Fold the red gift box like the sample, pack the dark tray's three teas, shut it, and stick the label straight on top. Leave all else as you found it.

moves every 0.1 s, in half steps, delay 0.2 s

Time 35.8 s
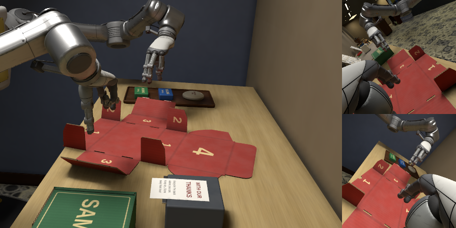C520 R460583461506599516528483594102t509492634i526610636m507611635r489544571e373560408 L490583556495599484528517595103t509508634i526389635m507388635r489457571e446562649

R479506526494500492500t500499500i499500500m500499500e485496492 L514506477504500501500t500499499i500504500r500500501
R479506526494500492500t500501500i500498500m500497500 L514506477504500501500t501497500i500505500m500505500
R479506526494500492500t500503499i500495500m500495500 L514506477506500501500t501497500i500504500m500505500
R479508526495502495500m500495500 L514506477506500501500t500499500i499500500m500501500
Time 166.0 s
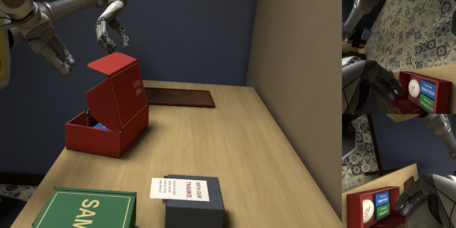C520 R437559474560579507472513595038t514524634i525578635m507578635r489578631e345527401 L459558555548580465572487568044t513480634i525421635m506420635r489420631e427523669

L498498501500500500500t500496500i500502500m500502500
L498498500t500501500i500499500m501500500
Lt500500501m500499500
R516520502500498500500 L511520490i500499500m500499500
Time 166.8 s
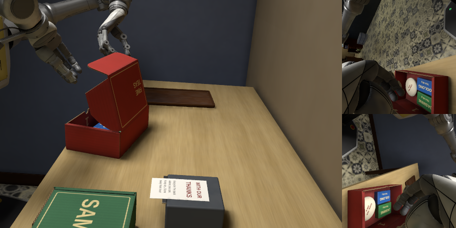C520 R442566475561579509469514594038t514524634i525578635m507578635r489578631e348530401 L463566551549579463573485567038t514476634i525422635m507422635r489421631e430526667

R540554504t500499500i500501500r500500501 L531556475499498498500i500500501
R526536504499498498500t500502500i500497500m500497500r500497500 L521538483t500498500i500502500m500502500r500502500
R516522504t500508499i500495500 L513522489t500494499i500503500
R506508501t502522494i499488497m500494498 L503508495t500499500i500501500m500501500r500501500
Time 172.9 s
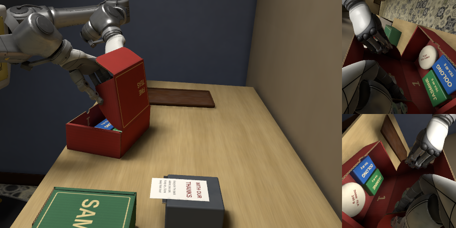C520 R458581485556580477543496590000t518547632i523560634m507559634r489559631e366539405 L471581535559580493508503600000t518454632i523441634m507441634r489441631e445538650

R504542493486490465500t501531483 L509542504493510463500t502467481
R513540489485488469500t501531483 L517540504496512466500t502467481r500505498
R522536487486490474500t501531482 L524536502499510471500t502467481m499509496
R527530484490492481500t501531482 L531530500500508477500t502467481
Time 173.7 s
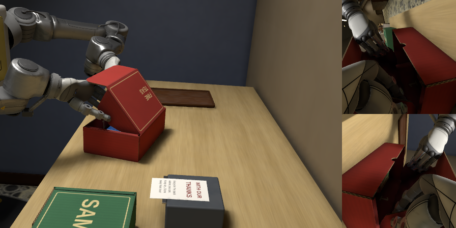C520 R463591482583550476531495595000t518546632i523560634m507559634r489558631e360565403 L477592534585550480520504598000t518454632i523441634m506441634r488441631e442564655

Rt501531483 Lt502467481r501505498
Rt500531483 Lt501473486i498517492m499507497r500504498
Rt500531483 Lt500489496i500507498m500503499r500502499
Rt500531483 Lt500501500i501500500m501500500r499500500
R500502498500500502500t500531483 Li501499500m500499500r500499500
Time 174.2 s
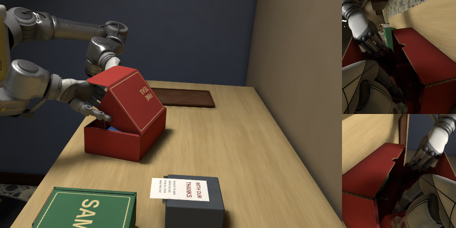C520 R463591482584549475531495595000t518546632i523560634m507559634r489558631e360566403 L477592534585550480520504598000t518454632i521441634m506441634r488441631e442564655

Rt500531483 Li500499500m500499500r500499500
Rt500531483 Lt500499499i500498500m500499500r500499500
Rt500531483 Lt500501499i500497500m500497500r500497500
Rt500531483 Lr500497500
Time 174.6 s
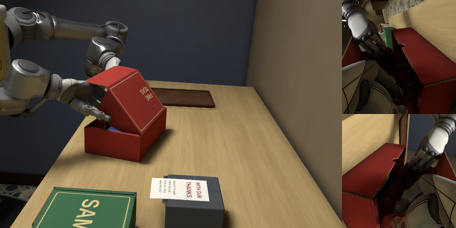C520 R463592482583549475531496595000t518546632i523560634m507559633r489558631e360566403 L478592535584550480520504598001t517457633i523440635m506439634r488439631e442564656

Rt500531483 L498498501502502500500i500499500
Rt500531483 L490490506510510502500t499505500i501497500m500497500r500495500
Rt499531483r500496499 L481482512519520505500t499507501
Rt499531483 L473476516526528504500t498511502i501493501m500494501r500493500
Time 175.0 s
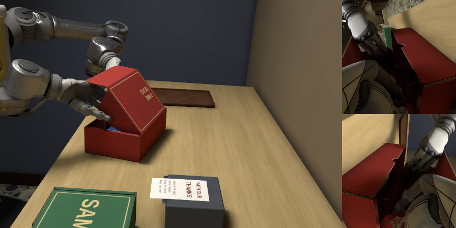C520 R463591482583549475531495595000t518546632i523560634m507559633r489558631e360566403 L477592535584551480521503598007t517460632i523437634m506437634r488436631e442564656

Rt499531483m499490495 L468474519528530505500t499506502i501496501m500496501r501497500
Rt499531483 L464472522528528505500t499505501i501494501m500494501r501495500
Rt499531483 L461468525528526505500t500501500i501498500m500498500r500499500
Rt499531483 L477466540531522508500t500503500i500496500m500496500r500496500
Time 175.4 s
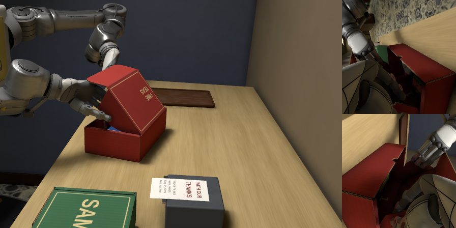C520 R463591482583549475531495595000t518546632i522560634m506559633r488558631e360566403 L472588538578557474540487591023t515470634i524431635m506431635r489430631e441546659

Rt499531483r501495498 L500464556533516515500t500500499i500499500m500499500r500499500
Rt499531483 L517462564530508520500t499503500i500496500m500496500r500496500e452378500
Rt498531483 L522460561525500523500t500501500i500499500m500499500r500499500e460406496
Rt498531483 L520458544518488527500t499504500i500496500m500496500r500496500e476436488
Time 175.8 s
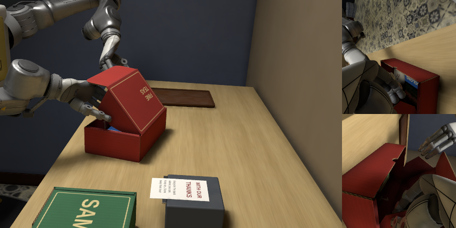C520 R463591482583549475531496595000t518546632i522560634m506559633r489558631e360566403 L469582547570567476553472580028t515471634i525427635m506427635r489426631e434522661

Rt498531483r500496498 L517456523511474532500t500502500i500499500m500499500r500499500e493458480
Rt498531483 L514456503504462534500t499504500i500496500m500496500r500496500e503468474
Rt498531483 L512454493499454535500t500501500i500499500m500499500r500499500
Rt498531483 L511454488497452534500t499504500i500496500m500496500r500496500
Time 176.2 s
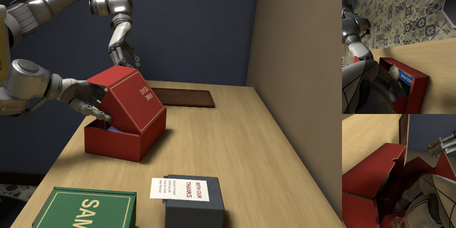C520 R463591482583549475531496595000t518546632i522560634m506559633r489558631e360566403 L472574556557581490550475583035t514475634i525424635m507424635r489423631e428507660

Rt498531483 L512454486496452532500t500501500i500499500m500499500r500499500
Rt498531483 L514454487496452532500t499504500i500496500m500496500r500496500
Rt498531483 L513454489495450534500t500501500i500499500m500499500r500499500e503476472
Rt498531483 L511458488494452531500t499504500i500496500m500496500r500496500e501476473
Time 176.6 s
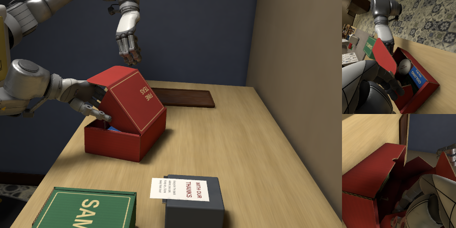C520 R463591482583549475531496595000t518546632i522560634m506559633r489558631e360566403 L474565554537593504524487596041t514478634i525421635m507421635r489420631e429502655

Rt497531483r500497499 L508460485493452527500t500501500i500499500m500499500r500499500e500478475
Rt497531483 L503468482492454523500t499504500i500496500m500496500r500496500e499480481
Rt497531483 L498474477489454518500t500501500i500499500m500499500r500499500e496480484
Rt497530483 L493482471487456511500t499504500i500496500m500496500r500496500e493478488
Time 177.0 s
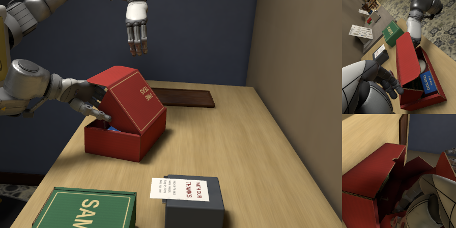C520 R463591482583549475531496595000t518546632i522560634m506559633r489558631e360566403 L475557551513599508491493599047t513481634i525417635m507417635r489417631e429497650

Rt497530483 L486490467486456505500t500501500i500499500m500499500r500499500
Rt497530483 L477500461486458497500t499504500i500496500m500496500r500496500
Rt497530483 L472506456486458490500t500501500i500499500m500499500r500499500
Rt497530483 L467510450486460488500t499504500i500496500m500496500r500496500
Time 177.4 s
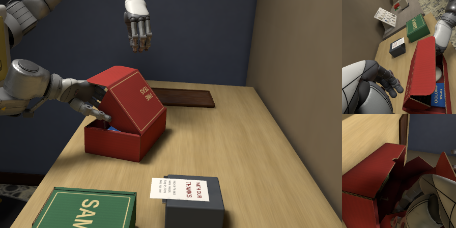C520 R463591482583549475531496595000t518546632i522560634m506559633r489558631e360566403 L473554545504600502460500592053t513484634i525414635m507414635r489414631e427492648

Rt497530483 L466512448485460486500t500501500i500499500m500499500r500499500
Rt496530483 L464512447485460486500t499504500i500496500m500496500r500496500
Rt496530483 L466512448483458485500t500501500i500499500m500499500r500499500
Rt496531483 L466512448483458485500t499504500i500496500m500496500r500496500
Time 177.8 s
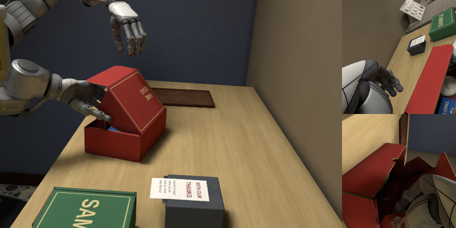C520 R463591482583549475531495595000t518546632i522559634m506559633r489558631e360566403 L468556534513599495436512576059t512486634i525411636m507411635r489410631e427488643

Rt496531483 L466512446483460485500t500502500i500499500m500499500r500499500e530496415
Rt496530483 L466512446483460485500t499505500i500496500m500496500r500496500e524490399
Rt496530483 L466512446485460486500t500502500i500499500m500499500r500499500e517488385
Rt496530483 L471516453488462491500t499504500i500496500m500496500r500496500e512490388
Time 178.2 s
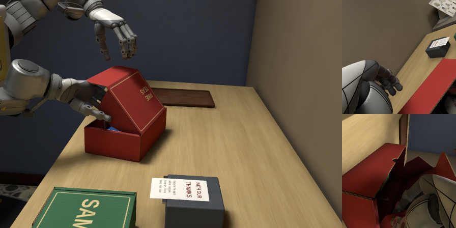C520 R463591482583549475531496595000t518546632i522559634m506559633r489558631e360566403 L461559523526596490419527552066t512490634i525408636m507408635r489407631e433488629

Rt498524488i499483492m500492496 L479520460491468496500t499505500i500495500m500495500r500495500e507496399
Rt498510496i500494498m500497499r500499500 L495526472497480505500e507506434
Rt500499500i500501500m499500500r500501500 L506534485502490515500
Rm500501500 L516540494506496524500
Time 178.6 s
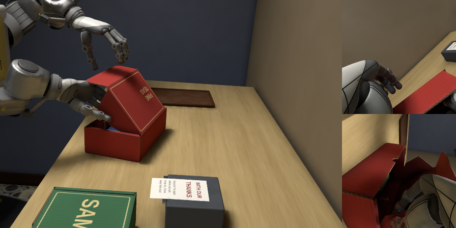C520 R463591482583549475531495595000t518546632i523559634m507559633r489558631e360566403 L457562513534594490411535528076t511495634i525403636m507403635r488402631e435486607

Ri499501500m500501500 L517540496508500525500
Rt500501499i500501500m500501500r500501500 L511524499504500517500
Rt500499499i500503500m500503500r500503500 L501510502
Rr500503500
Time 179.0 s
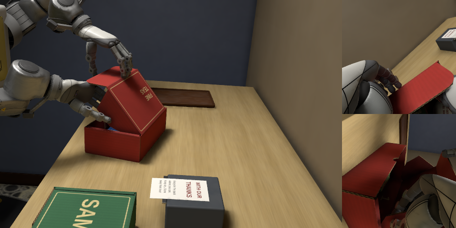C520 R463592482583550475531495595001t518543632i522561634m506561634r489560631e360566403 L459571511519598495406520527080t511497634i525401635m507401635r488401631e438490603

Rt500499500
R493494504497496503500t500499500 Li500502500
R486490505492490508500t500497500i500501500m500502500r500503500
R476482504486482513500t499493501i501504501m500504501r500507500 Lm499502500
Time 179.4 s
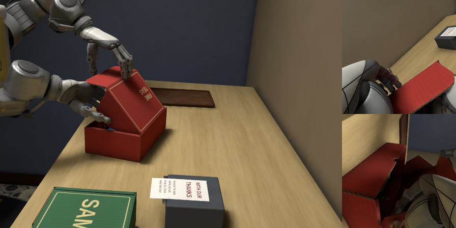C520 R463592482583550475531495595007t517541632i522563634m506563634r489563631e360566403 L459571511518598495405519526080t511497634i525400635m507400635r488401631e438490603

R468478504481476518500t499492502i502504501m500504501r500506500
R459472506479474517500t498491502i502507501m500507501r500507500
R453468507479474519500t499497501i501503501m500504501r500502500
R454468494478476521500t499496500i500505500m500505500r500504500
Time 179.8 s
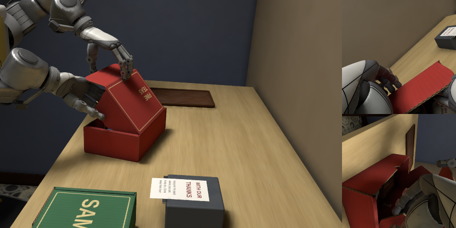C520 R458589482581555481517509598019t516533634i524567635m506567635r489569631e358552402 L459571511518598495405519526079t511497634i525401635m506401635r488401631e438490603

R460466477480480524500t500499500i500501500m500501500r500501500
R471466453482484529500t499496500i500504500m500504500r500504500 Lm500501500
R479466435485490533500t500499500i500502500m500501500r500501500
R489472437494494531500t499496500i500505500m500504500r500505500
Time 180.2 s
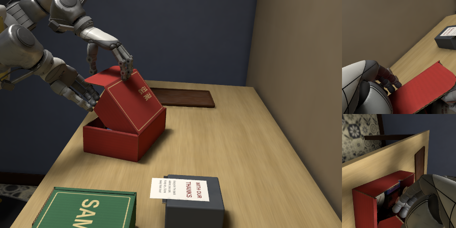C520 R449583480576563485499524597028t515528634i524572635m506572635r489573631e353528403 L459571511518598495405518526079t511497634i525401635m506401635r488401631e438490603

R496482451503496530500t500499500i500501500m500501500r499502500e498462514 Lm501501501
R506494467514500524500t499497500i500503500m500504500r500504500
R515504481524504520500t500499500i500501500m500501500r500501500
R521512491530508518500t500498500i500502500m500502500 Lm500502500
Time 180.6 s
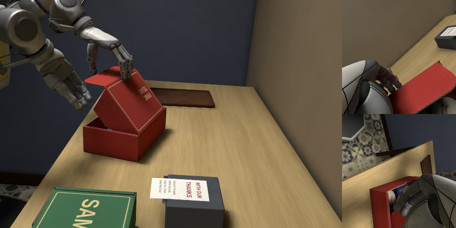C520 R447579467563577487489525596034t514525634i524576635m506576635r489577631e348513406 L459571511518598495405519526079t511497634i525401635m507401636r488401631e439491603

R524516494533510517500t500499500i501500500m500500501r500499500
R524516496535510517500
R522516495535508515500t500501500i500499500m500499500r500499500
R522516495533508515500
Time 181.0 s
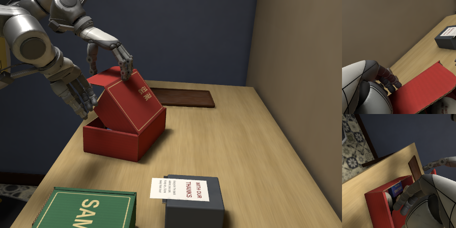C520 R451582466552585502493502600038t514524634i525577635m506578636r489578631e351517406 L459571511518598495405519526079t511497634i525402635m507401636r488401631e438490603

R522516493533510515500i500499500r500499500
R522516493533510515500t500501500i500499500m500499500e525560492 Lm500501499
R520516495535508515500t500501500i500499500r500499500e523572491
R520518493535508515500t500504500i500498500m500499500e524576494
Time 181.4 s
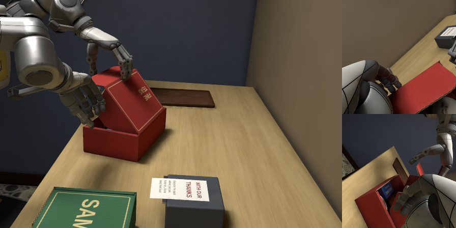C520 R456586465543588521500477597036t514525634i525576635m506577635r489577631e356526404 L459571511518598495405519526079t511497634i525402635m507401636r488401631e438490603

R522518495533508515500t500501500i500499500m500499500r500499500e523574498 Lm499501500
R521518497531508514500e525574500
R520520503530508512500e518572503
R517524515523506508500e519564505
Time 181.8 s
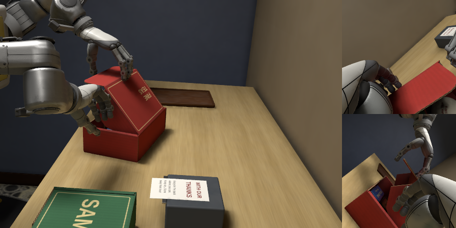C520 R460590464535585540509454588032t515527634i525575635m506575635r489576631e360540403 L459571511518598495405518526079t511497634i525401635m506401635r488401631e439490603

R513528528513504505500e519556507
R512528534e520548509
R510526535e515544508 Li500501501
R506524526e511538507 Lm501501501
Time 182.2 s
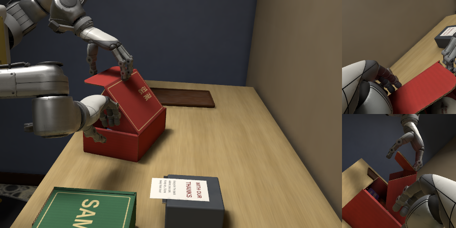C520 R463595468531580551516443581033t515526634i525575635m506575635r489576631e363553404 L459571511518598495405518526079t511497634i525402635m506401635r488401631e438490603

R500522515e507534506
R500512508 Li500501500
hold
Lm500500499
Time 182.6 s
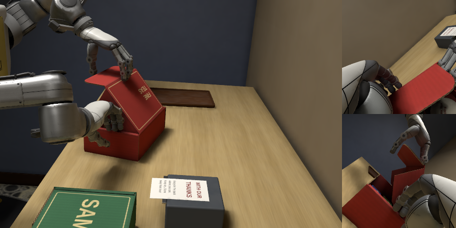C520 R465600472531580551516443580033t515526634i525576636m506574635r489576631e365560405 L459571511518598495405518526079t511497634i525402636m507402636r488401631e438490603

Li500500499
Ri500498500 L500498502
hold
Rm500501500 L501498504
L502500507
hold
Ri500497500
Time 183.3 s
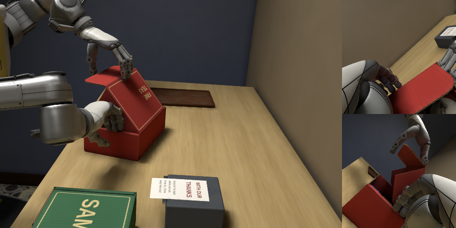C520 R465600472532580551516442580033t515526634i525576635m506574635r489576631e365561405 L459571511518598495405518526079t511497634i525401635m507401635r488401631e439490603

Lm500500501
Rm501502501
R499504504500500500500 L501498504501500502500
R497502503505500503500e503520503 L503494505505500514500t500499500i500504501m500501500r500503500
R497498505511498505500i500497499e504542507 L507490504508500525500t500494500i500506500m500503499r500506500
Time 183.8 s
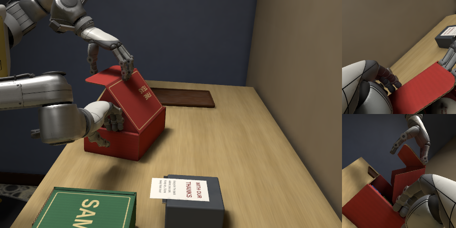C520 R465600472532580551516442580033t515526634i525576636m507575635r489576631e365561405 L460571512517598495405518526080t511497634i525401635m507401636r488401631e439491603

R496498507516498504500i500497499m500501500 L507488504509502529500t500494500i500506500r500506500
R499498506516498502500 L507486504509502531500t500494500i500505500m500503500r500505500
R498502508516498500500i500501500e503546511 L507486506509500531500t500503499i500497500m500499500r500496500
R500502508515498498500i500502501m499500500e503552513 L507488504509500531500t500502499i500498500m500501500r500496500e500500492
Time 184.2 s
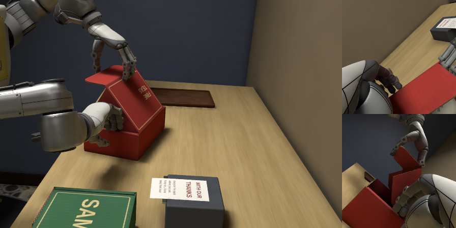C520 R464600473529576559517435575032t515526634i525573635m507575636r489576631e365567406 L461570512501600500404501528072t511493634i525405635m507403635r489407631e438489605

R500508506509500496500e501542511 L508492502506500524500i499499500
R499510504i500501500e504528509 L506494501504500516500t500498500i499501500m499500500r500502500
R499510506e504526509 L506498501504500509500t501490501i500505501m500502501r500506500
R499510504e504524509 L506500501502500507500t501490501r500505500
